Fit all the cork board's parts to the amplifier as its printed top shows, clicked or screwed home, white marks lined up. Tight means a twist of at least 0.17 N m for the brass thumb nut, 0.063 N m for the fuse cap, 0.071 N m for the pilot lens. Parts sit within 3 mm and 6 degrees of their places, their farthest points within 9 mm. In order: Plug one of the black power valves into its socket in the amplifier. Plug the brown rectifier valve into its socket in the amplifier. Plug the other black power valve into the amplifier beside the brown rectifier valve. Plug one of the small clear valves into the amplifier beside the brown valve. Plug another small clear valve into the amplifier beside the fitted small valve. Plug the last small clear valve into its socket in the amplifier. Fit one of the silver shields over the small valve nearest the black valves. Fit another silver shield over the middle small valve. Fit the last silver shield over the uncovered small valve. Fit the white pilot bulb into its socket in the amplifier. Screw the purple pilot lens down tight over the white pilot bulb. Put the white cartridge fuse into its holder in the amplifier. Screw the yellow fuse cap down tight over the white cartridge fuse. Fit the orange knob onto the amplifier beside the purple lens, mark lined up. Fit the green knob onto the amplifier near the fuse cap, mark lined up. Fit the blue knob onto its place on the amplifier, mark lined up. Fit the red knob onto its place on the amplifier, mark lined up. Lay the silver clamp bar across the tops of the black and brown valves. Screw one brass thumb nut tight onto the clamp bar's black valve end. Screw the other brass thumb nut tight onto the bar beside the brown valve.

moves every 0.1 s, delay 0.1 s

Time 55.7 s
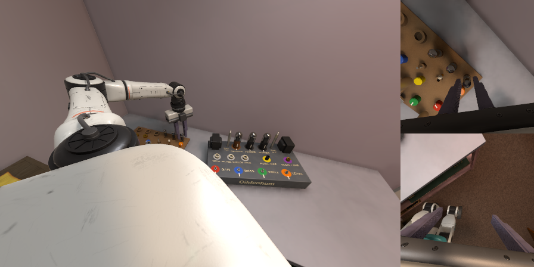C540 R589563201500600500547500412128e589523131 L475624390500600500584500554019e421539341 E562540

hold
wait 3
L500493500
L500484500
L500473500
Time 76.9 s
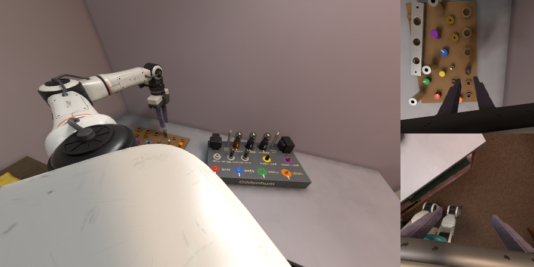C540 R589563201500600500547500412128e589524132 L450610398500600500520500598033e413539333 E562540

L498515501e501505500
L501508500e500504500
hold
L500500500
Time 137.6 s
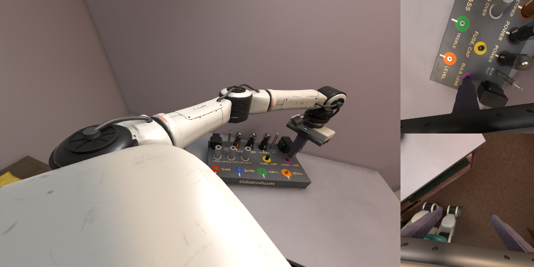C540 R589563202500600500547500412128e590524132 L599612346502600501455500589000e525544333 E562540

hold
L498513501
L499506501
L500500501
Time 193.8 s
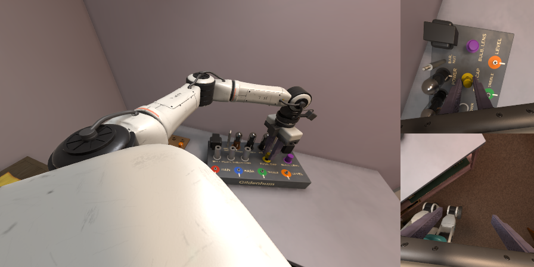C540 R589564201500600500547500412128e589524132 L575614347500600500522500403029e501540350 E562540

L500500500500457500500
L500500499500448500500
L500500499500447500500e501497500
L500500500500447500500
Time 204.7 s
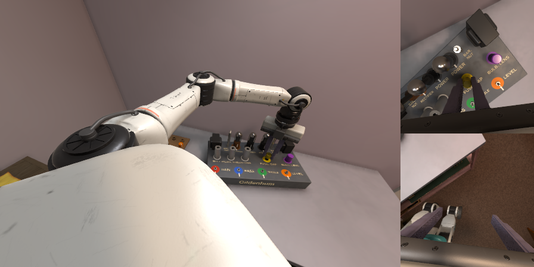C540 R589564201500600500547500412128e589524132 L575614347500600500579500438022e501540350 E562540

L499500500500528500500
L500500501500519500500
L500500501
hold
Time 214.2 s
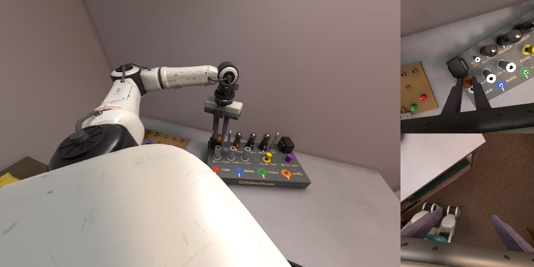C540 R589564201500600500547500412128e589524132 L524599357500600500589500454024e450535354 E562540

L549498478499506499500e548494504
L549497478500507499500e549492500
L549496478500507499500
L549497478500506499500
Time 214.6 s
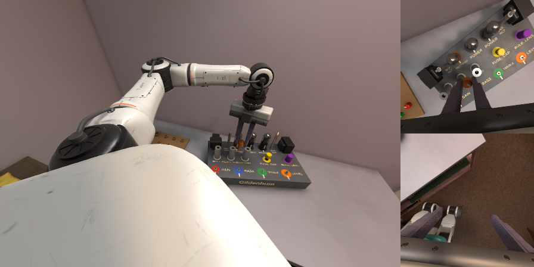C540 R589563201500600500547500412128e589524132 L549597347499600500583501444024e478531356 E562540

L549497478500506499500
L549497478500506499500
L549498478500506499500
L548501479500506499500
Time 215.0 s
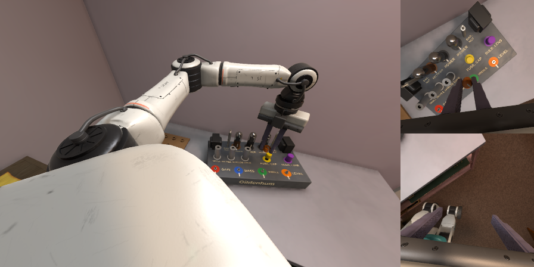C540 R589563201500600500547500412128e589524132 L570595337499600499578500437024e500530350 E562540

L544504481501505499500
L533511485501504499500
L521518491500503499500
L510527497500502499500
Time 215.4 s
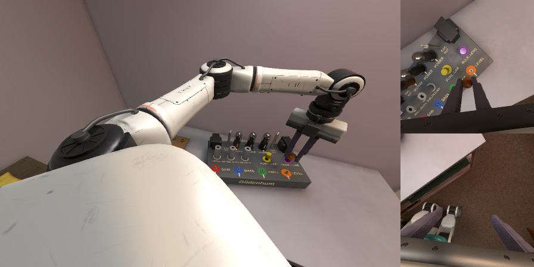C540 R589563201500600500547500412128e589524132 L587599329499600500573500431024e514532341 E562540

L503533500500502499500
L501528500500502500500
L500519500
L500509500
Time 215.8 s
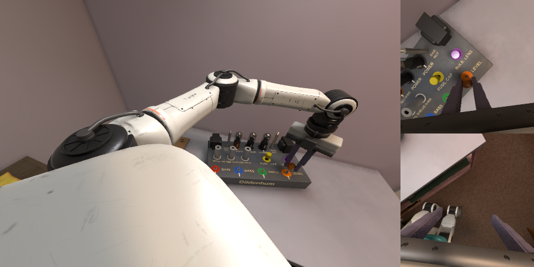C540 R589563201500600500547500412128e589524132 L589611328499600500571500429024e516538341 E562540

hold
L499500501
hold
hold
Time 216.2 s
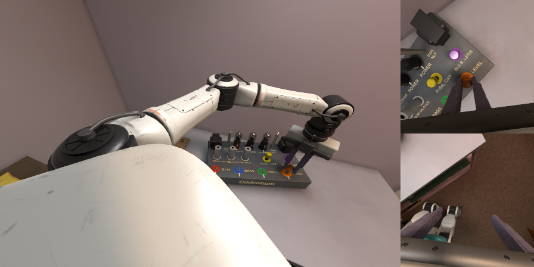C540 R589563201500600500547500412128e589524132 L589612329500600500571500429024e515538341 E562540

L500502500
L500504500
L500506500
L500507500
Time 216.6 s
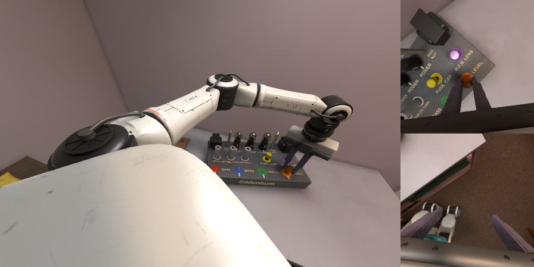C540 R589563201500600500547500412128e589524132 L589614329500600500571500429024e515539341 E562540

L500508500
L500508500
L499507500500500499500
L499507500
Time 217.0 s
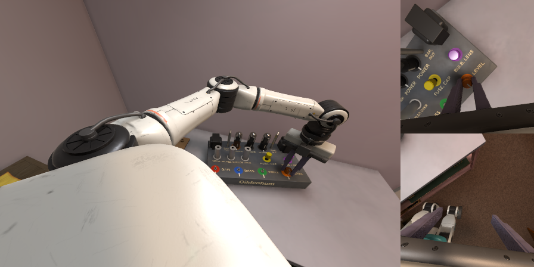C540 R589563201500600500547500412128e589524132 L589617329500600500571500429024e515540341 E562540

L499509500
L498512500
hold
hold
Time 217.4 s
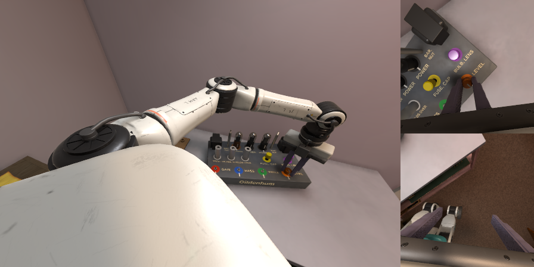C540 R589564202500600500547500412128e590524132 L589617329501600500571499429024e515541341 E562540

L498515501
L498517501
L497517501
hold
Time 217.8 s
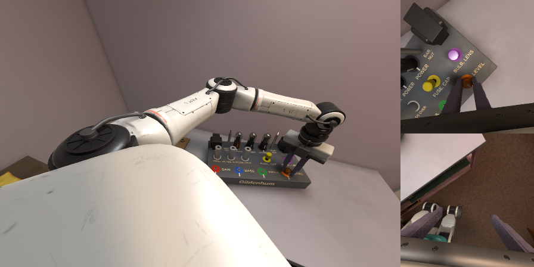C540 R589564202500600500547500412128e590524132 L589618329502600500571499429024e515541342 E562540

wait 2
L498511500
L498507500e502498499
L499504500
L499501500
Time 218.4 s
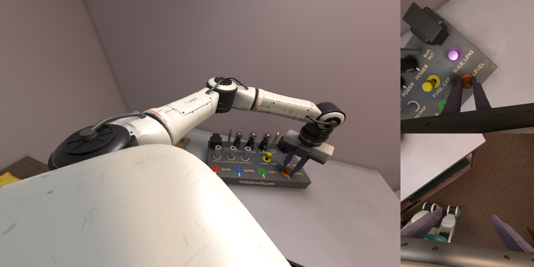C540 R589563201500600500547500412128e589524132 L589617329501600500571499429024e515539341 E562540

L499499500
L500498500
L500498500
hold
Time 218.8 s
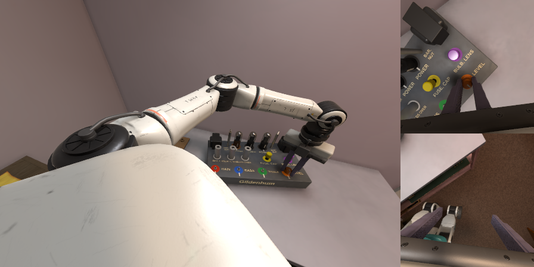C540 R589563201500600500547500412128e589523132 L589617329500600500571500429024e515539341 E562540

hold
L500501500
L500502500500500500510
L500502500500500500508
hold
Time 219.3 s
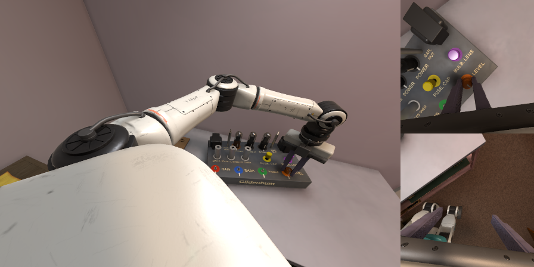C540 R589563201500600500547500412128e589523132 L589617329500600500571500429024e515539341 E562540

hold
hold
hold
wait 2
L500494500
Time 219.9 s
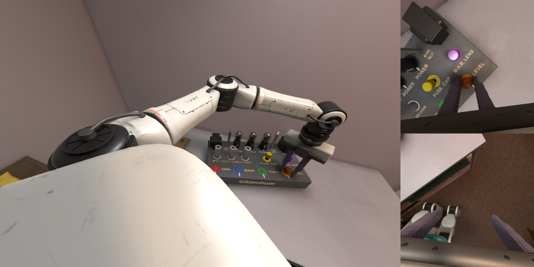C540 R589563201500600500547500412128e589523132 L589617329500600500571500429032e515539341 E562540

L500488500
L500486500
L499489500
L500494500
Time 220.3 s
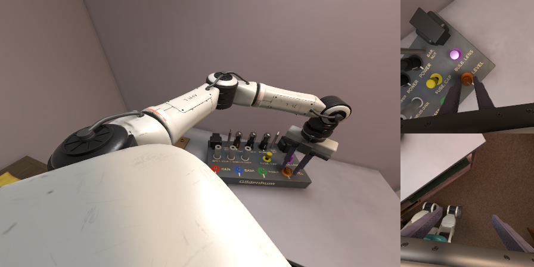C540 R589563201500600500547500412128e589523132 L589612329500600500571500429032e515537341 E562540

L500498500
hold
L500500500500500500477
hold
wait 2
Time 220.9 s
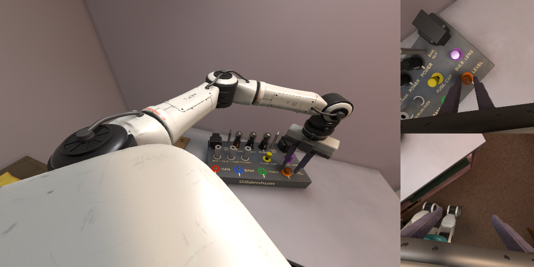C540 R589563201500600500547500412128e589523132 L589611329500600500571500429032e515537341 E562540

hold
hold
hold
L500503500
L500505500
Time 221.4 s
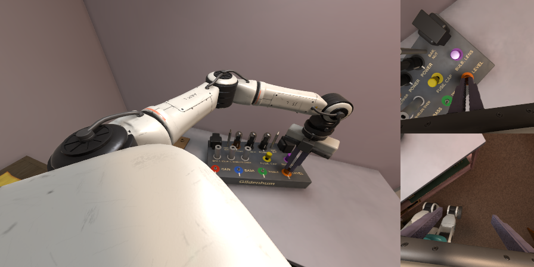C540 R589563201500600500547500412128e589523132 L589612329500600500571500429008e515537341 E562540

L500507500
L499507500
L499511500
L499515500500500501500
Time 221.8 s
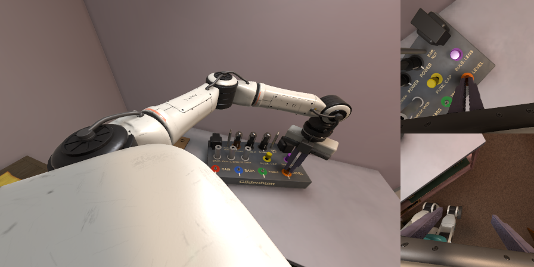C540 R589563202500600500547500412128e590523132 L589613329501600500571499429008e515537341 E562540

L498518500
L498521500
L497522500
hold
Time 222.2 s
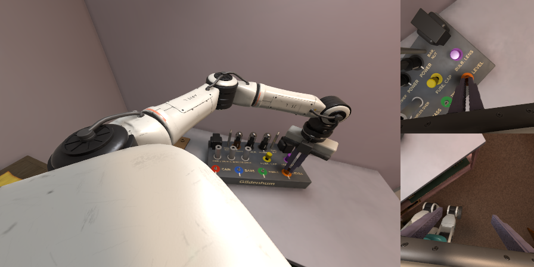C540 R589563202500600500547500412128e590524132 L590613330501600501571499429008e516538342 E562540

hold
L498514500
L499507500
L499502500
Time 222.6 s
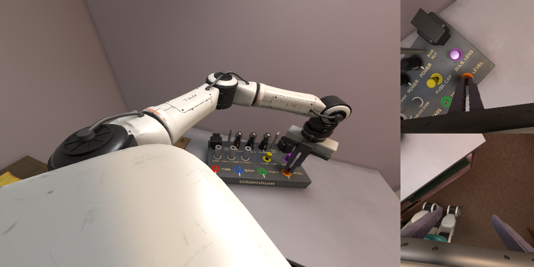C540 R589563201500600500547500412128e590524132 L589613329501600501571500429008e515537341 E562540

L500497500500500500524
L500496500500500500500
hold
hold
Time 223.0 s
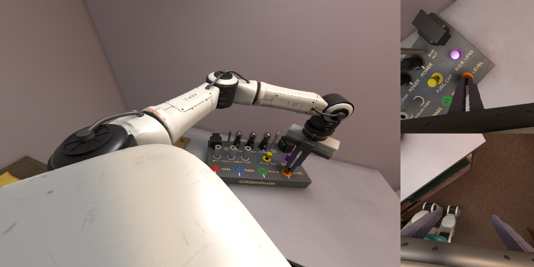C540 R589563201500600500547500412128e589523132 L589612329500600500571500429016e515537341 E562540

hold
hold
hold
L500504500
L500507500
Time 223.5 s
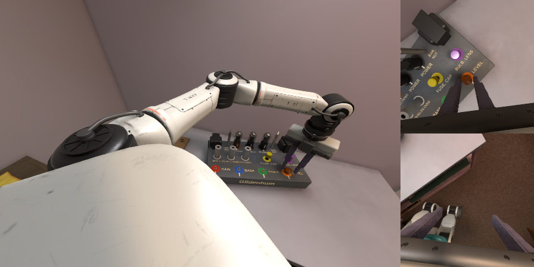C540 R589563201500600500547500412128e589523132 L589612329500600500571500429032e515537341 E562540

L500508500
L500506500
hold
L500501500
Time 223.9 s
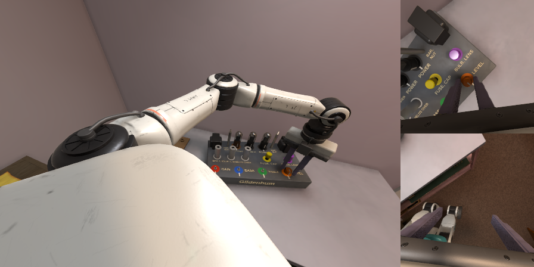C540 R589563201500600500547500412128e589523132 L589615329500600500571500429032e515538341 E562540

L500501500500500500468
hold
hold
hold
hold
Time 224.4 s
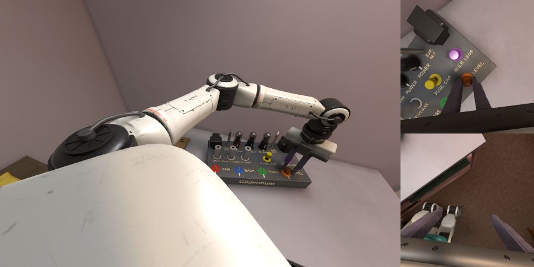C540 R589563201500600500547500412128e589523132 L589615329500600500571500429024e515538341 E562540

hold
hold
hold
L500499500
L500498500
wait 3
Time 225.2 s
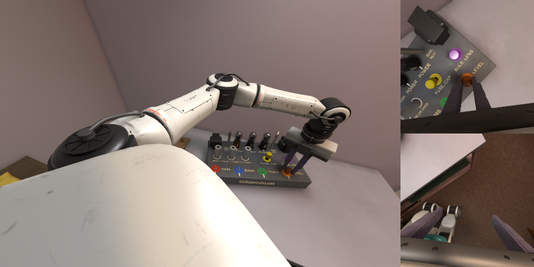C540 R589563201500600500547500412128e589523132 L589614329500600500571500429024e515538341 E562540

L500495501
L500491501
L500491500
L500493500
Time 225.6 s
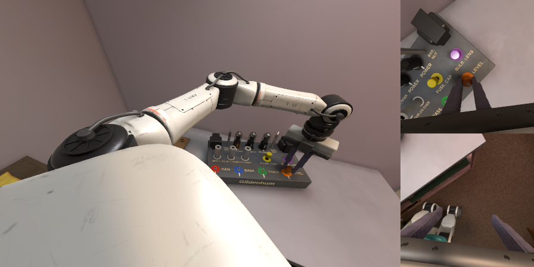C540 R589563201500600500547500412128e589523132 L589611329500600500571500429024e515537341 E562540

hold
L500499499
hold
hold
L500502500
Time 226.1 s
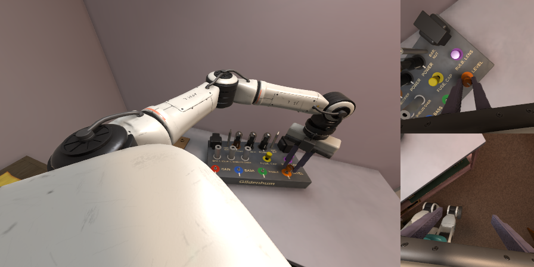C540 R589563201500600500547500412128e589523132 L589610329500600500571500429024e515536341 E562540

L500504500
L500506500
L500507500
L500508500
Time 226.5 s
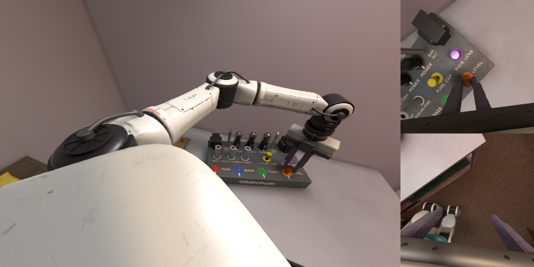C540 R589563201500600500547500412128e589523132 L589612329500600500571500429024e515538341 E562540

L500508500
L500505500
hold
L500501500
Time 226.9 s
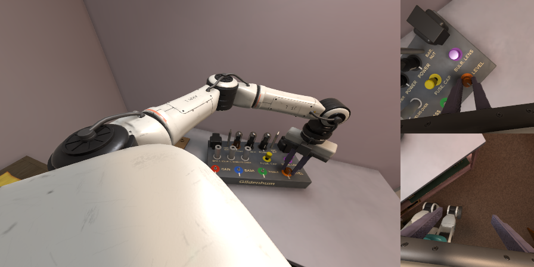C540 R589563201500600500547500412128e589523132 L589615329500600500571500429024e515539341 E562540

hold
L500501500500500500510
L500501500500500500508
L500500500
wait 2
